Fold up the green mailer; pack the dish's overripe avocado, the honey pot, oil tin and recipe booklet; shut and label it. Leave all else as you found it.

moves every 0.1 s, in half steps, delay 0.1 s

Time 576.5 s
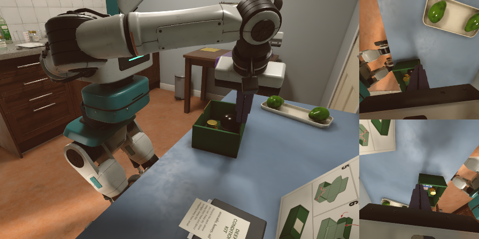C528 R540564375516590541408498540002e455514349 L575563456489597480592502460001e534513525

R492500504499516502507e477486491 L490500503502486501507
R481500509497534500500 L481500506502468501500
R473500517497552500500 L468500507500448500500e488482551
R467500525499566502500 L459500505502432501500
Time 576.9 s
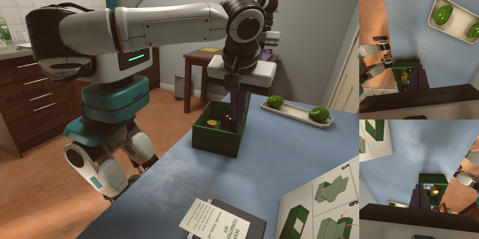C528 R538564376523590537416499555002e450512346 L572563457493597478597501476001e533512529

R467500535499576502500 L452500498500424503500
R469500544499580502500 L451500492500420503500
R477500550500580500500e474436526 L453500483500418500500
R485500551501578498500e497426545 L458500477500420500500
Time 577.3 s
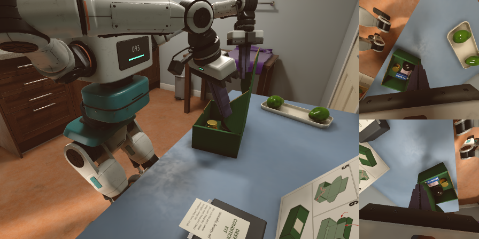C528 R531564384540590517460500592002e435504343 L563563456507597478594501533002e529507539

R494502550501576496500 L464502472497424498500
R501504547499574492500 L469504468493428493500e484460474
R508506543498566486500e542440575 L477506466488434489500e484460471
R512508538498558482500e549464565 L485508467486442485500
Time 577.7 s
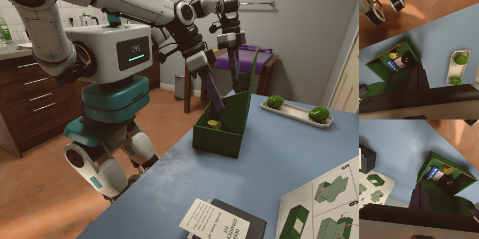C528 R530565394548587491516501599002e437488356 L555563451522596484562499579002e526499536

R515514528498546476500 L492512470484456481500
R516522516494532471500 L498518476481468474500
R517524507491518469500e536496536 L504522484479482470500
R514528501489508467500e541518515 L510526490481492469500
